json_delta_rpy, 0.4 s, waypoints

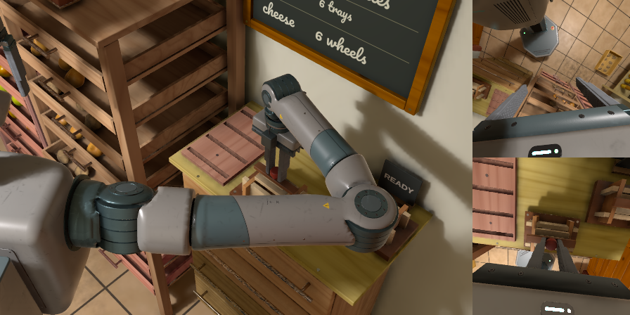R 420 -496 126, 0 -1 -100, -61 -79 1, 29. L 342 118 407, 0 0 -100, 0 100 0, 128. Base. Camera -457 -508 1128, 67 9 -74, 13 -99 0

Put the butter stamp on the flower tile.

{"right": {"position": {"x": 0.1, "y": 0.5, "z": -19.0}, "rotation": {"roll": 0.1, "pitch": -0.4, "yaw": 0.0}, "grip": 0.00}, "left": {"rotation": {"roll": -0.1, "pitch": -0.1, "yaw": 0.0}}, "base": {"forward": 0.0, "left": -0.1, "turn_left": 0.0}}
